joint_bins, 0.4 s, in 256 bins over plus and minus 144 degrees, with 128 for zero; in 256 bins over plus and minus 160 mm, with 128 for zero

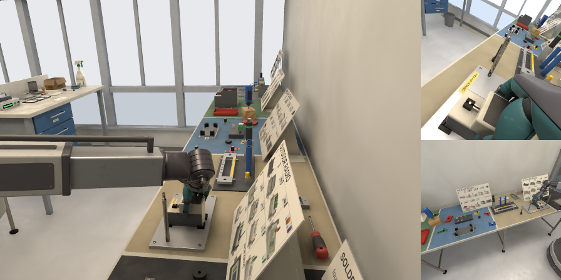R joints -27 81 181 39 -79 -66, 567 398 64, -25 -3 -97, -2 100 -3, 52, tips 15 15 122, 21 81 123, 3 81 123, -12 81 120, -29 91 103. Torso joints 678. Base. Camera 772 -424 587, -14 93 -34, 99 14 -3

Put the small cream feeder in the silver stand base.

128 128 128 128 128 128 109 125 90 144 128 150 131 128 141 131 128 135 129 128 130 128 128 128 128 128
